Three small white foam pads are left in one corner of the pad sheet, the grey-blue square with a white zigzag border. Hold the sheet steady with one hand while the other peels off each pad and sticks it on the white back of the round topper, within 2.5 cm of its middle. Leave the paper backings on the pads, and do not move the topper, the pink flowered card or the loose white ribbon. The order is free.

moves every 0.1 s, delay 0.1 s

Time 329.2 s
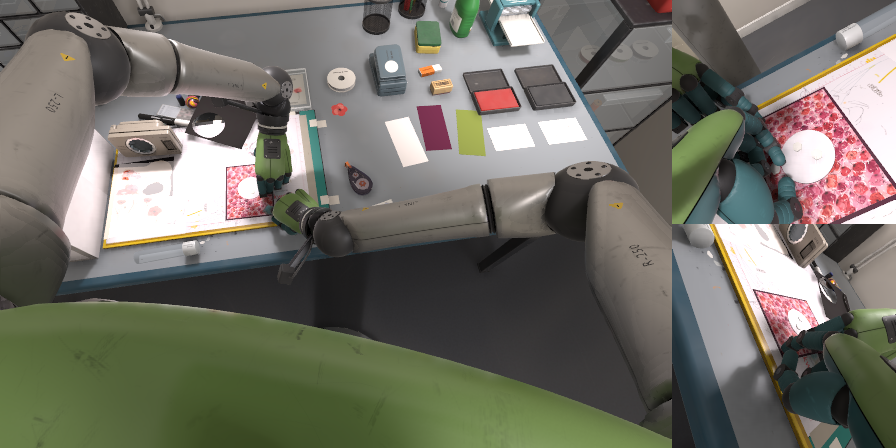C566 R469670321496598518425485565000t532578594i529610622m506540564r490538559l478537555e568590295 L451671348475597498487499599005t518468606i518439608m506456574r490460566l479461560e421570331

Ri499500500
hold
hold
hold
hold
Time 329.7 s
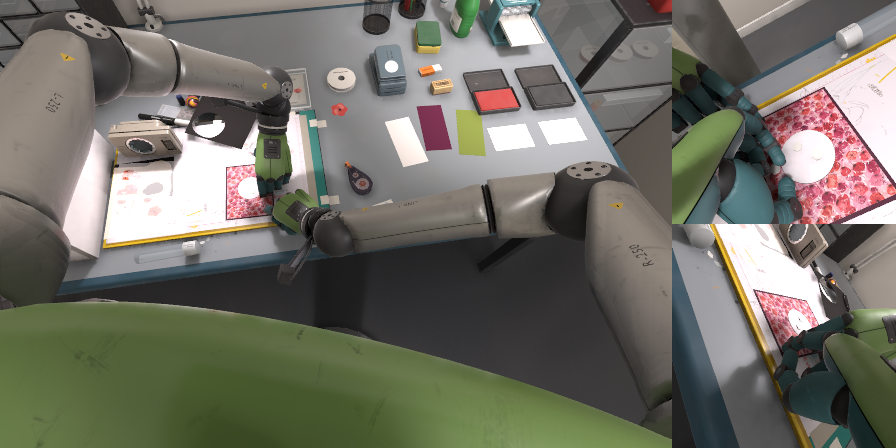C566 R469670321496598517425485565000t532578594i528610621m506540564r490538559l478537555e568590295 L452671348475597498487499599005t518468606i518439608m506456574r490460566l479461560e421570331

hold
hold
Ri501500500
hold
hold
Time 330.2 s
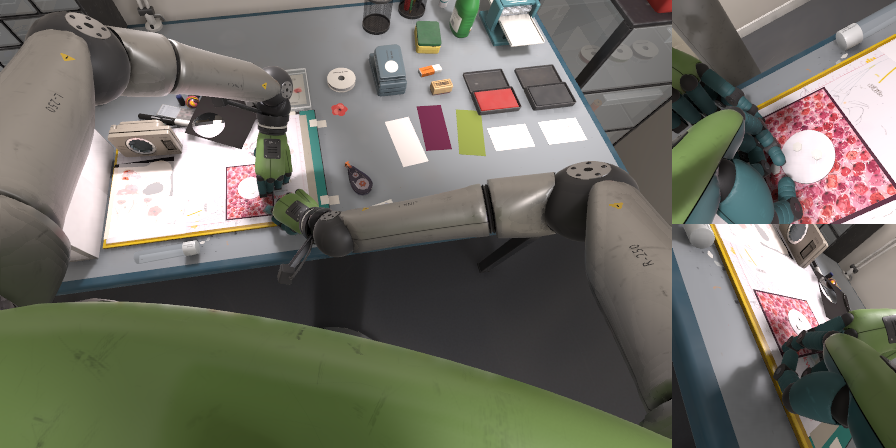C566 R469670321496598518425485565000t532578594i529610621m506540564r490538559l478537555e568590295 L452671348475597498487499599005t518468606i518439608m506456574r490460566l479461560e421570331

hold
hold
L500499500
Ri500500499 L499498500
L499498499
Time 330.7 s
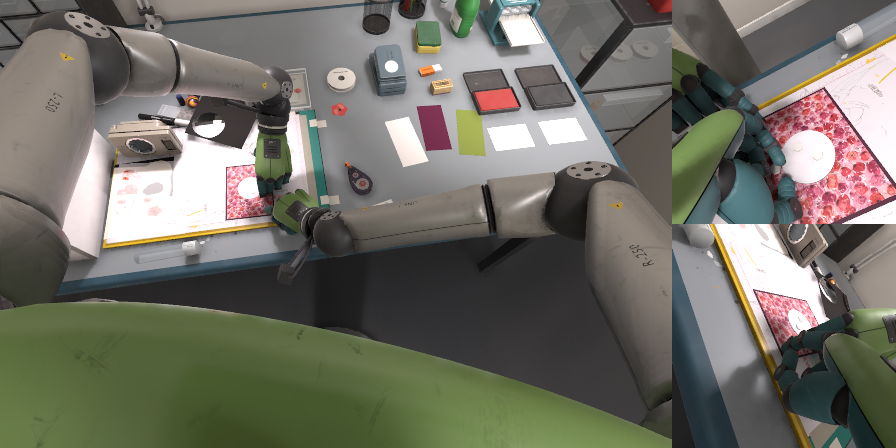C566 R469670321496598518425485565000t532578594i529610621m506540564r490538559l478537555e568590295 L451671348475597498487499599005t518468606i518439608m506456574r490460566l479461560e421570331

L501499498500500497500
L502499498500500493500
Ri500500501 L502500497500500491500
L502500497500500491500
L502500497500500492500
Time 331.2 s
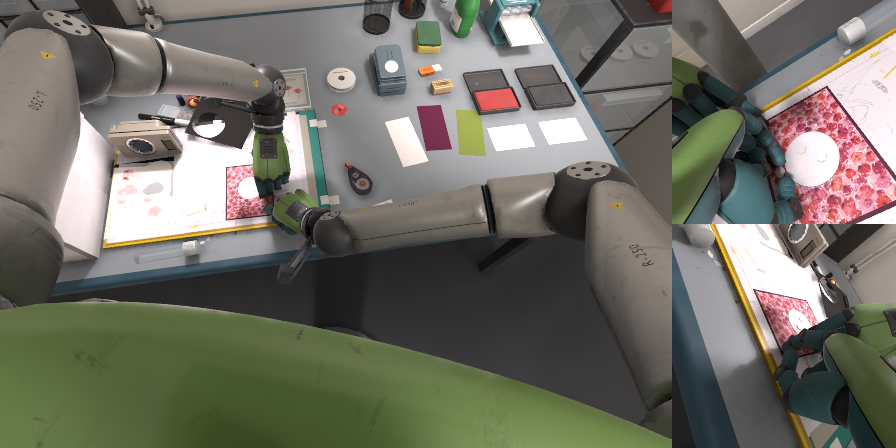C566 R469670321496598517425485565000t532578594i529610621m506540564r490538559l478537555e568590295 L453670347484599498487500599005t518468606i518439608m506456574r490460566l479461560e417569330

L502500497500500492500
L502501497500500491500
L502500498499500492500
L501500499499500495500
Ri499499500 L500502499500500498500
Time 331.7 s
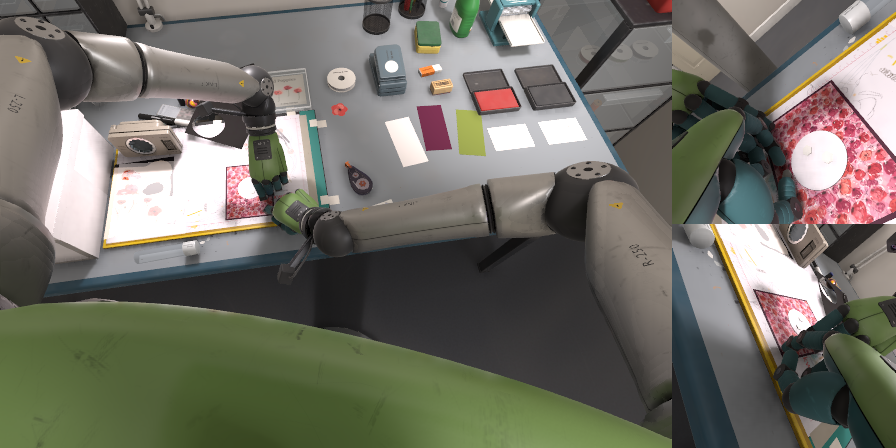C566 R469670321496598517425485565000t532578594i529610621m506540564r490538559l478537555e568590295 L454670346499600497488503599005t518468606i518439608m506456574r490460566l479461560e411570328

hold
hold
hold
hold
hold
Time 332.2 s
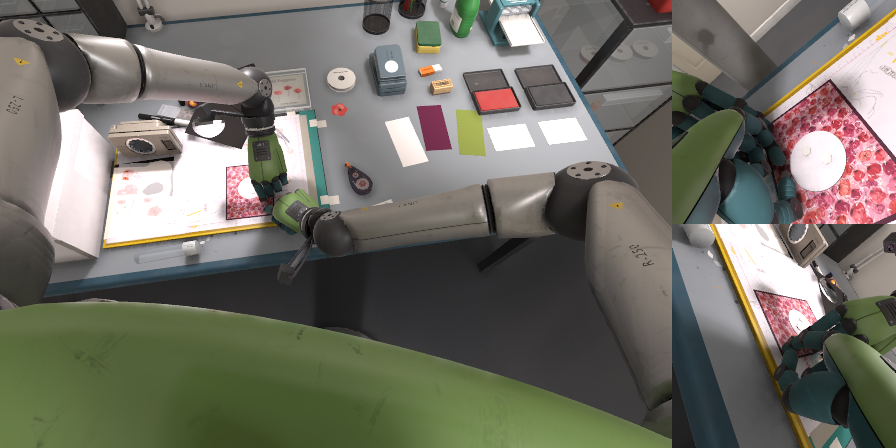C566 R469670321496598517425485565000t532578594i528610621m506540564r490538559l478537555e568590295 L454671346500600497487503599005t518468606i518439608m506456574r490460566l479461560e410570328

hold
Ri501499500
hold
hold
Ri500499501
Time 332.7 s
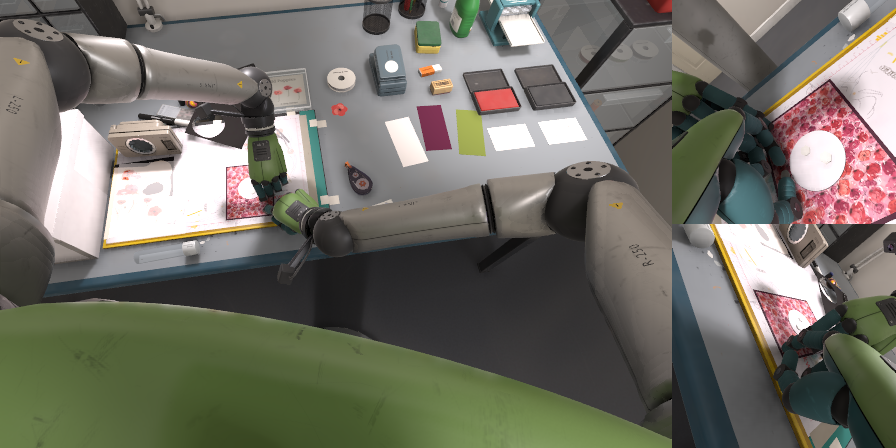C566 R469670321496598517425485565000t532578594i529609621m506540564r490538559l478537555e568590295 L454671346500600497487503599005t518468606i518439608m506456574r490460566l479461560e410570328

hold
hold
hold
Ri500500501
Ri500501500
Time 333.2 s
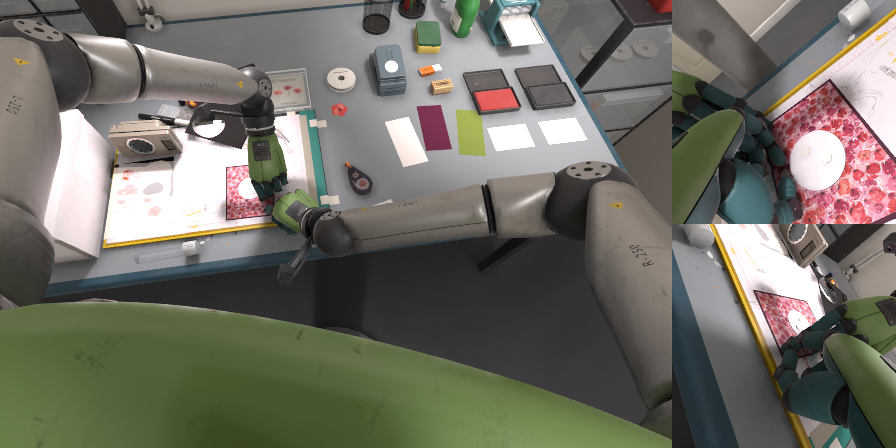C566 R469670321496598518425485565000t532578594i529609622m506540564r490538559l478537555e568590295 L454671346500600497487503599005t518468606i518439608m506456574r490460566l479461560e410570328

hold
Ri499498500
Ri500499500
Ri500500499
hold
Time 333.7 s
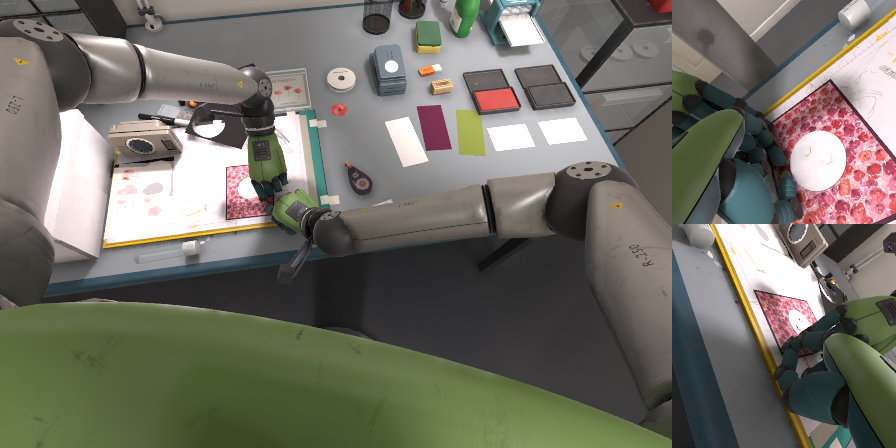C566 R469670321496598518425485565000t532578594i529610622m506540564r490538559l478537555e568590295 L454671346500600497487503599005t518468606i518439608m506456574r490460566l479461560e410570328

hold
Ri500499501
hold
hold
L501500501
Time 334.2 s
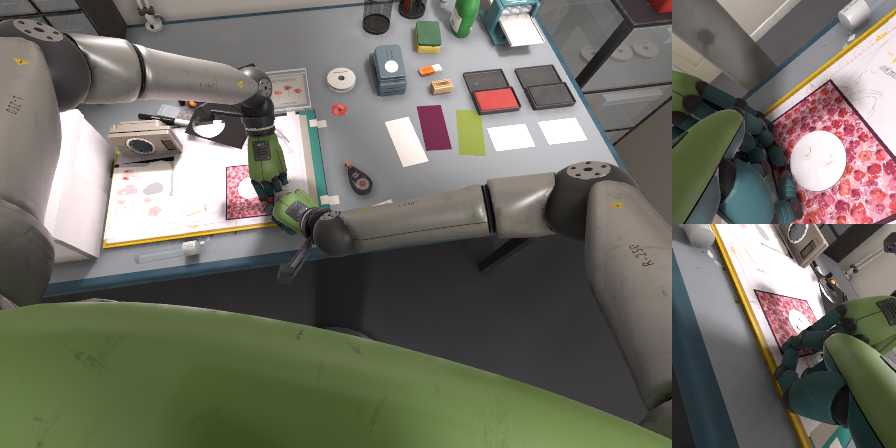C566 R469670321496598517425485565000t532578594i529610621m506540564r490538559l478537555e568590295 L454671346500600497487503599005t518468606i518439608m506456574r490460566l479461560e410570328

R500501500
L501501501
hold
L500501500
L500501500
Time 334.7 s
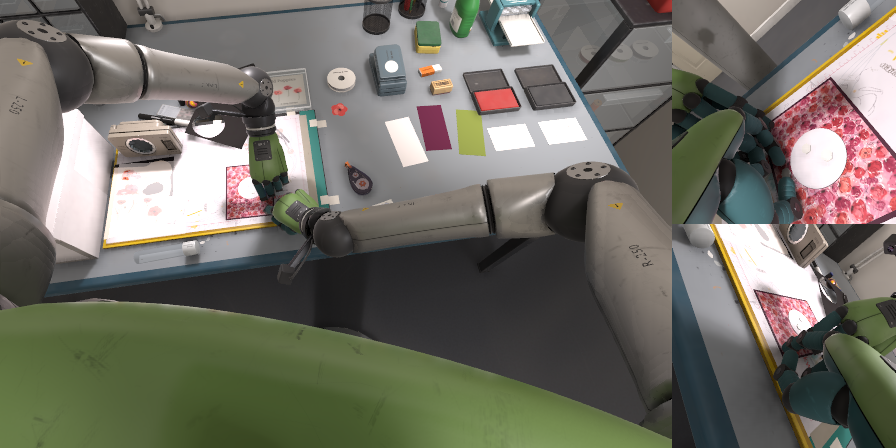C566 R469670321496598518425485565000t532578594i529610621m506540564r490538559l478537555e568590295 L455671346500600497487503599005t518468606i518439608m506456574r490460566l479461560e411570328

hold
hold
hold
hold
Ri500499500
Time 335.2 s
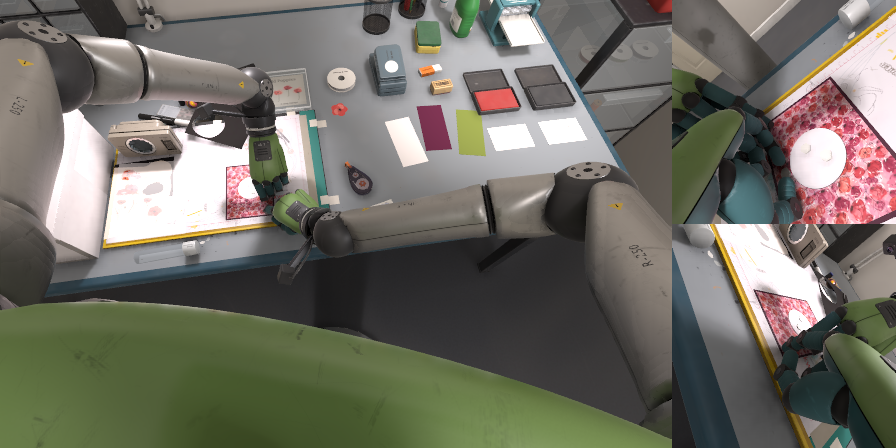C566 R469670321496598518425485565000t532578594i529610621m506540564r490538559l478537555e568590295 L454671346500600497487503599005t518468606i518439608m506456574r490460566l479461560e411571328

hold
hold
hold
hold
hold
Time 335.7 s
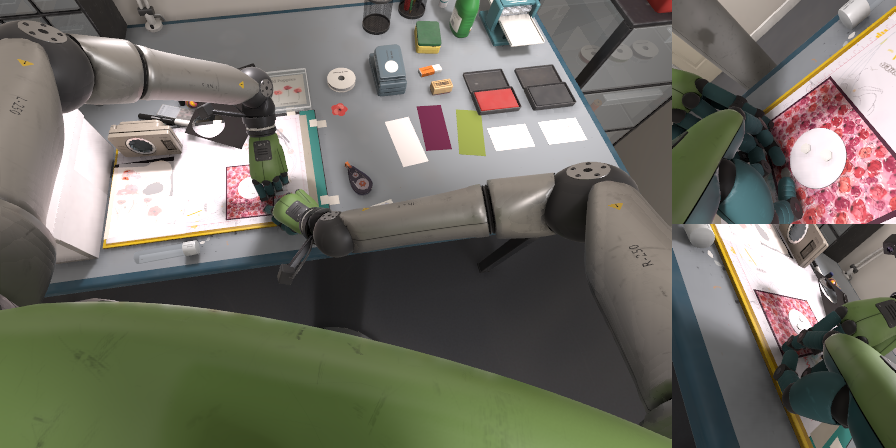C566 R469670321496598518425485565000t532578594i529610621m506540564r490538559l478537555e568590295 L455671346500600497487503599005t518468606i518439608m506456574r490460566l479461560e411571328

hold
hold
hold
Ri501499500
hold
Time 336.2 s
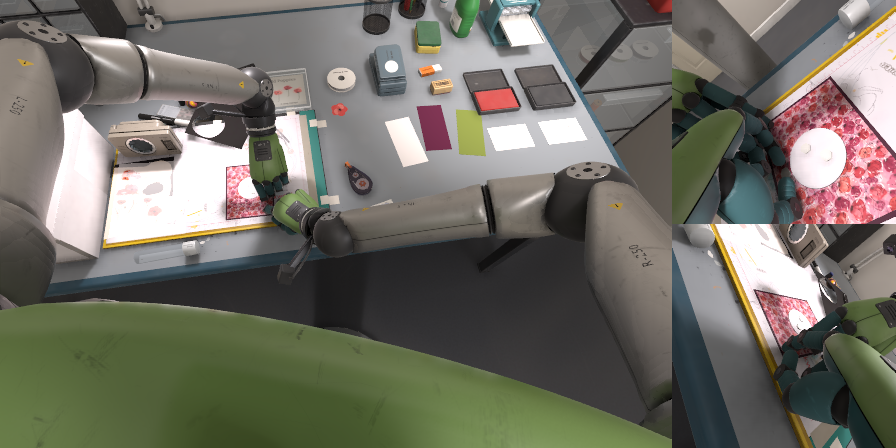C566 R469670321496598518425485565000t532578594i529610621m506540564r490538559l478537555e568590295 L455671346500600497487503599005t518468606i518439608m506456574r490460566l479461560e411571328

hold
Ri500498501 L500501500
hold
hold
Ri500499501 Lt500499500i500499500
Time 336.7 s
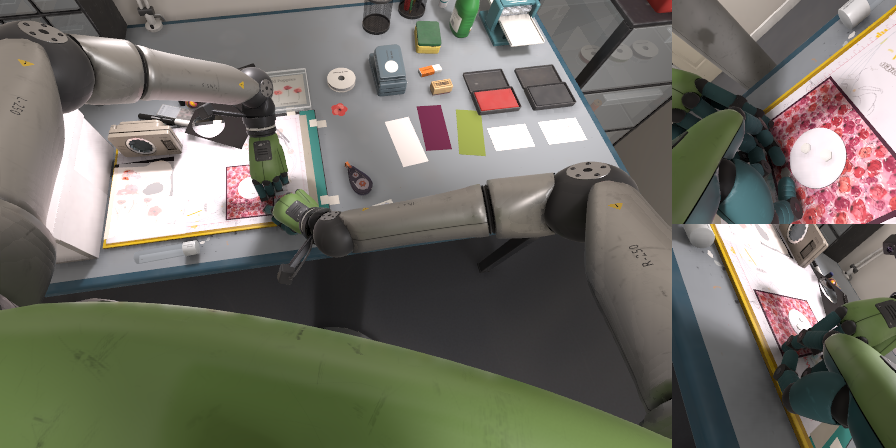C566 R469670321496598518425485565000t532578594i529610621m506540564r490538559l478537555e568590295 L455672346500600497487503599005t518468606i518439608m506456574r490460566l479461560e411571328

hold
hold
Li500501500
L500501500t499496500i500504500
hold
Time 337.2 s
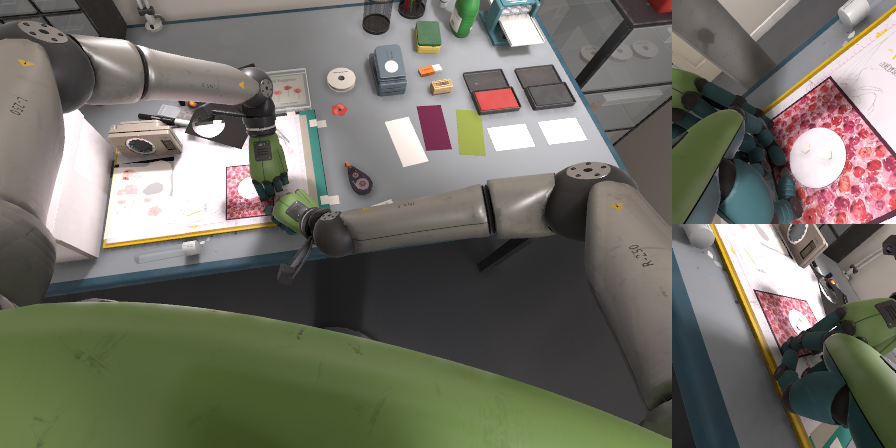C566 R469670321496598518425485565000t532578594i529610622m506540564r490538559l478537555e568590295 L454672346500600497487503599004t518467606i518439607m506456574r490460566l479461560e411571328

Li500504500
Lt500503500i500504500
Ri499500500 L500501499i500504500
Li500504500
Li500504500
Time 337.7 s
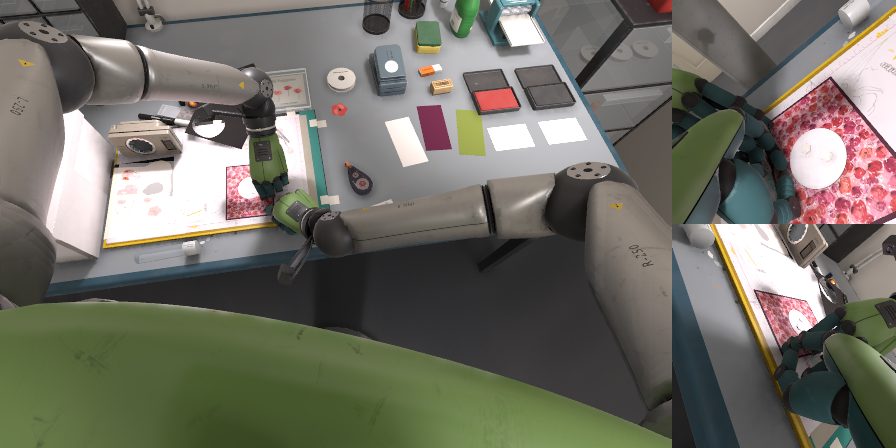C566 R469670321496598518425485565000t532578594i529610622m506540564r490538559l478537555e568590295 L455672346500600497487503599001t517467606i519445607m506456574r490460566l479461560e411571328

Lt500499500i500501500
Ri501499500 Lt500497499m500500497r500500498l500500498
Li500501499r500500497
Lm500500497r500500497l500500497
Ri500498500 Lm500500497r500500497
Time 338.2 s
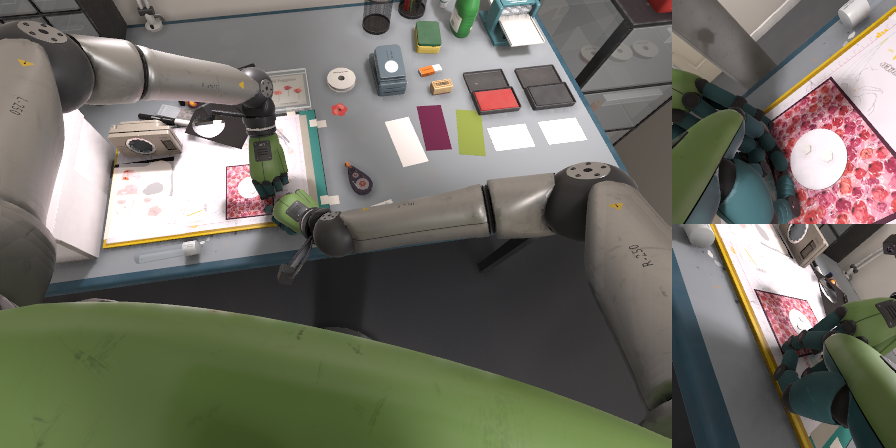C566 R469670321496598518425485565000t532578594i529611621m506540564r490538559l478537555e568590295 L455672346500600497487503599000t517466606i519445608m506456572r490460564l479461558e411571328

Lm500500497r500499498l500499498
hold
Ri500498501
Ri500499501
hold
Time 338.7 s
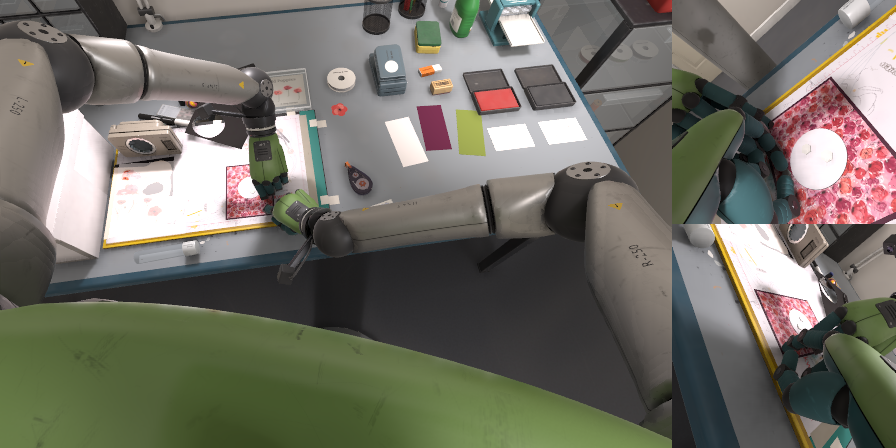C566 R469670321496598518425485565000t532578594i529610621m506540564r490538559l478537555e568590295 L455672346500600497487503599000t517466606i519445608m506456569r490459561l478460555e411571328

hold
hold
hold
hold
hold
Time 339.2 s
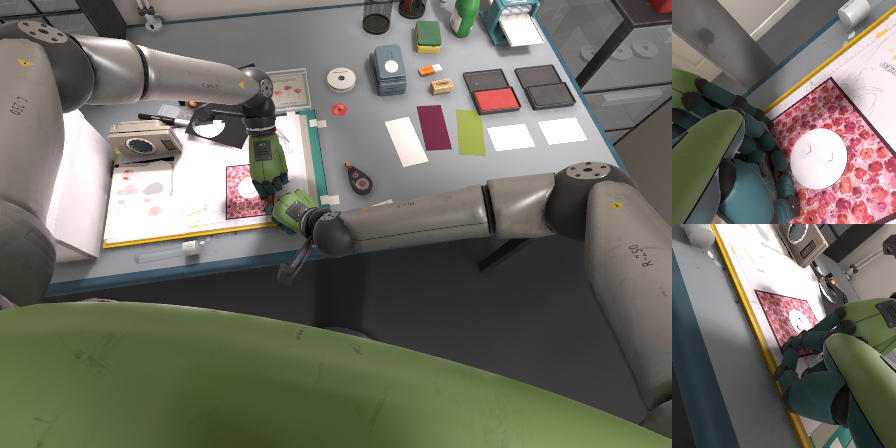C566 R469670321496598518425485565000t532578594i529610621m506540564r490538559l478537555e568590295 L455672346500600497487503599000t517466606i519445608m506456569r490459561l478460555e411571328

Ri501499500
hold
hold
Ri500499501
L500500500
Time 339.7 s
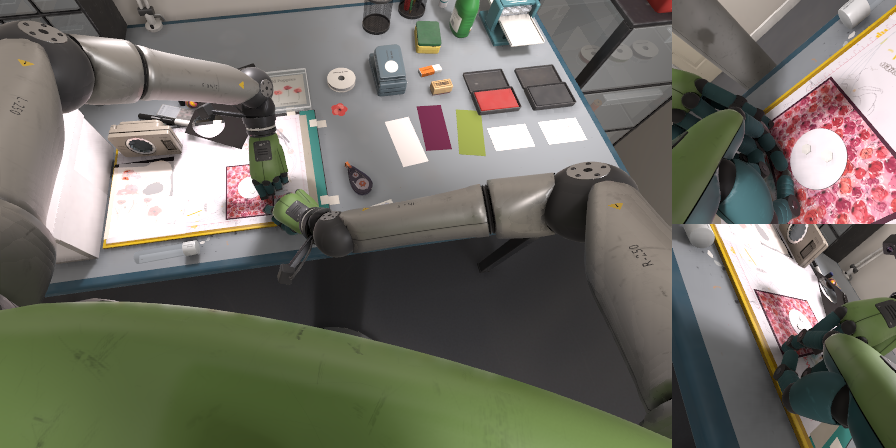C566 R469670321496598518425485565000t532578594i529610621m506540564r490538559l478537555e568590295 L455672346500600497487503599000t517466606i519445608m506456569r490459561l478460555e411571328

hold
hold
hold
hold
Ri500499500
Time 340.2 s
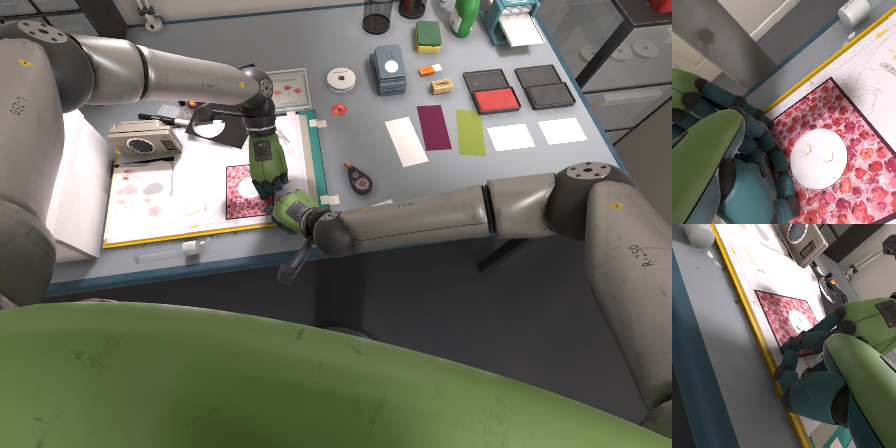C566 R469670321496598518425485565000t532578594i529610622m506540564r490538559l478537555e568590295 L455671346500600497487503599000t517466606i519445608m506456569r490459561l478460555e411571328

hold
hold
hold
hold
hold
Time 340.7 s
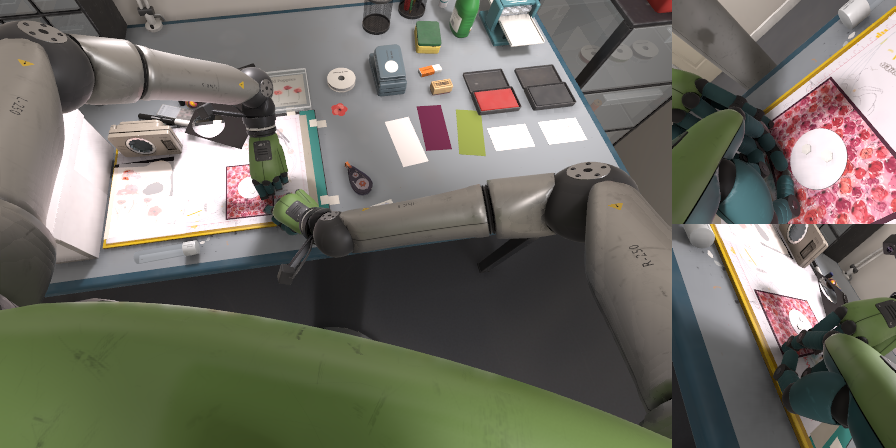C566 R469670321496598518425485565000t532578594i529610621m506540564r490538559l478537555e568590295 L455671346500600497487503599000t517466606i519445608m506456569r490459561l478460555e411571328

hold
hold
hold
hold
hold
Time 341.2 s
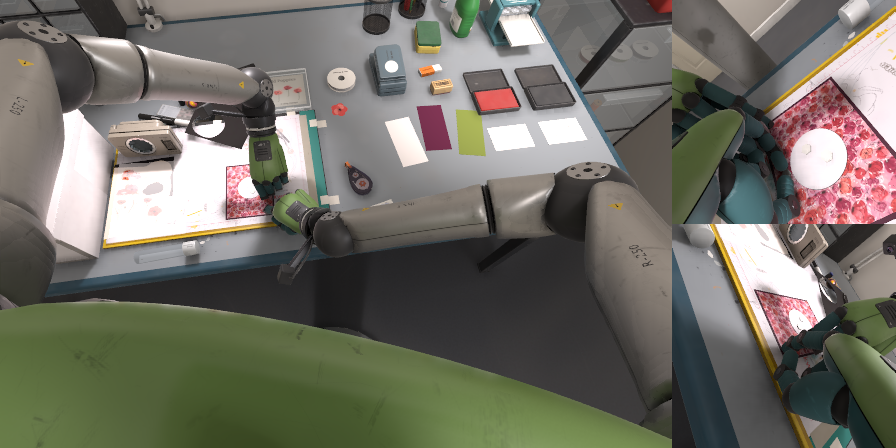C566 R469670321496598518425485565000t532578594i529610621m506540564r490538559l478537555e568590295 L455671346500600497487503599000t517466606i519445608m506456569r490459561l478460555e411571328

hold
hold
hold
hold
hold
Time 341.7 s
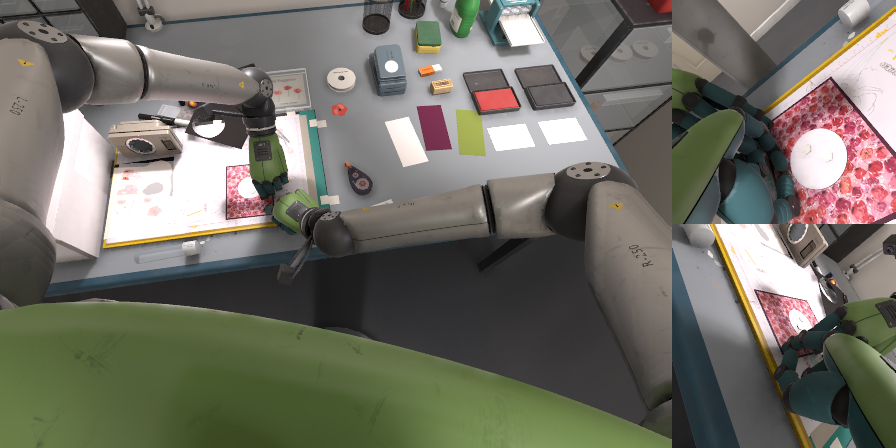C566 R469670321496598518425485565000t532578594i529610621m506540564r490538559l478537555e568590295 L455671346500600497487503599000t517466606i519445608m506456569r490459561l478460555e411571328

hold
hold
hold
L500499500
hold
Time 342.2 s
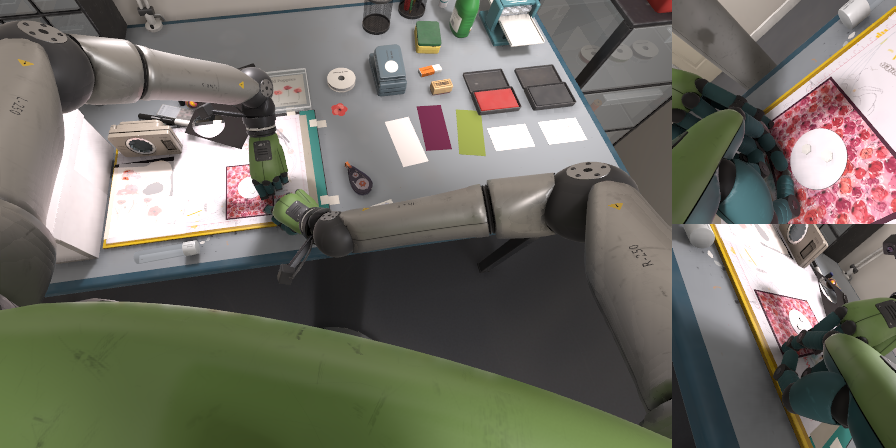C566 R469670321496598518425485565000t532578594i529610621m506540564r490538559l478537555e568590295 L455671346500600497487503599000t517466606i519445608m506456569r490459561l478460555e411571328

hold
Ri499500500
hold
hold
hold
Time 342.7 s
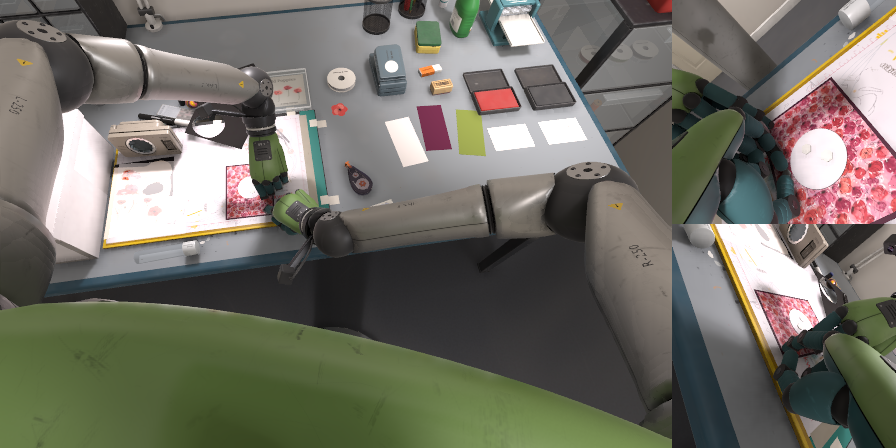C566 R469670321496598518425485565000t532578594i528610621m506540564r490538559l478537555e568590295 L455671346500600497487503599000t517466606i519445608m506456569r490459561l478460555e411570328

Ri501499501
hold
hold
Ri501500500
Ri500501499
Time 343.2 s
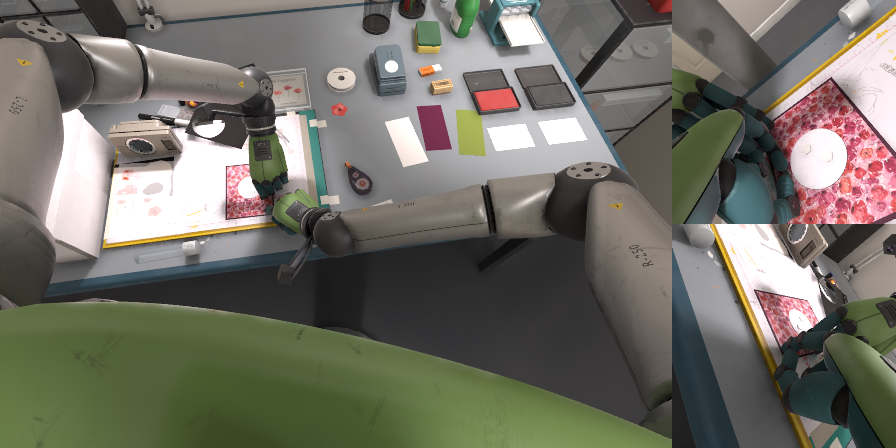C566 R469670321496598518425485565000t532578594i529610622m506540564r490538559l478537555e568590295 L454671346500600497487503599000t517466606i519445608m506456569r490459561l478460555e411570328

hold
Ri500500499
Ri500499500
hold
Ri500498501
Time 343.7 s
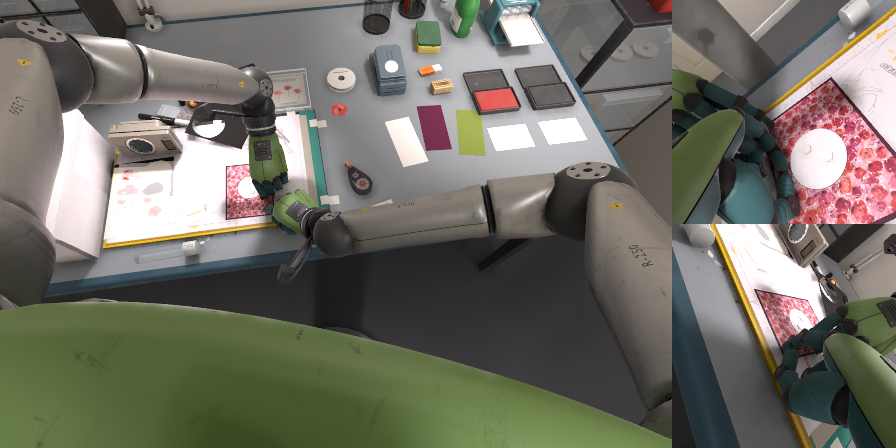C566 R469670321496598518425485565000t532578594i529610621m506540564r490538559l478537555e568590295 L455671346500600497487503599000t517466606i519445608m506456569r490459561l478460555e411570328

hold
hold
Ri500499501
hold
hold
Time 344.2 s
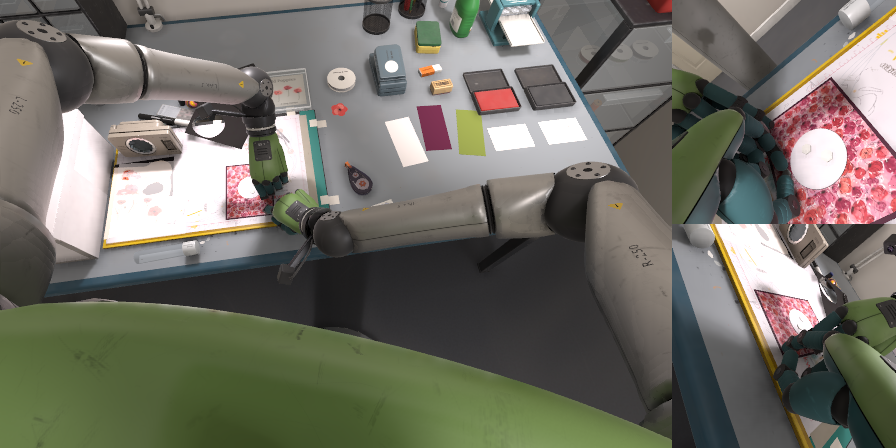C566 R469670321496598518425485565000t532578594i529610621m506540564r490538559l478537555e568590295 L455671346500600497487503599000t517466606i519445608m506456569r490459561l478460555e411570328

hold
hold
hold
hold
hold
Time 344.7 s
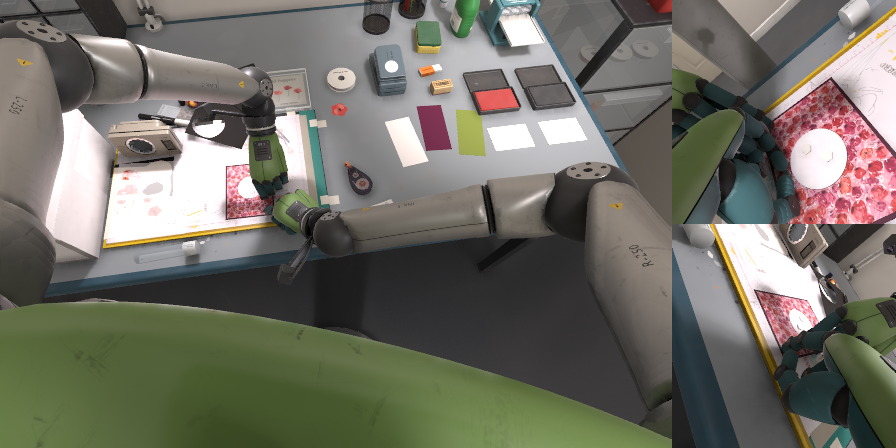C566 R469670321496598518425485565000t532578594i529610622m506540564r490538559l478537555e568590295 L455671346500600497487503599000t517466606i519445608m506456569r490459561l478460555e411570328

hold
hold
Ri500499500
hold
hold
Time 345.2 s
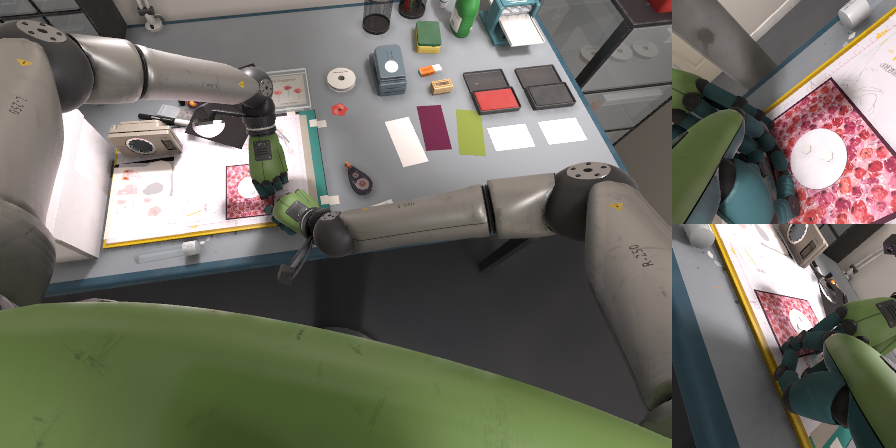C566 R469670321496598518425485565000t532578594i529610621m506540564r490538559l478537555e568590295 L455671346500600497487503599000t517466606i519445608m506456569r490459561l478460555e411570328

hold
hold
hold
hold
hold
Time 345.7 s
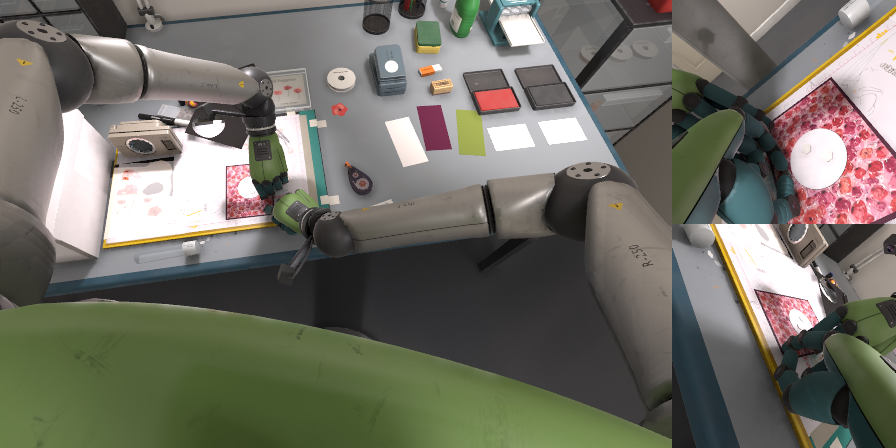C566 R469670321496598518425485565000t532578594i529610621m506540564r490538559l478537555e568590295 L455671346500600497487503599000t517466606i519445608m506456569r490459561l478460555e411570328

hold
hold
hold
hold
R500501500
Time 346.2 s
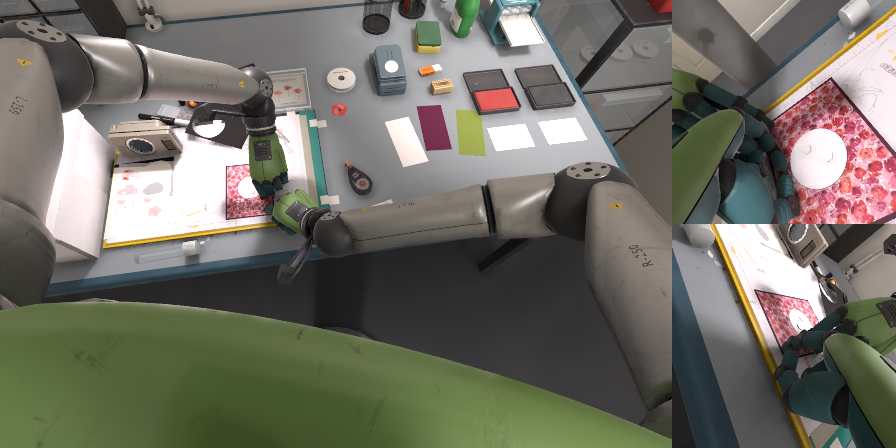C566 R469670321496598518425485565000t532578594i529610621m506540564r490538559l478537555e568590295 L455671346500600497487503599000t517466606i519445608m506456569r490459561l478460555e411570328

hold
R500502500
hold
R500502500
hold
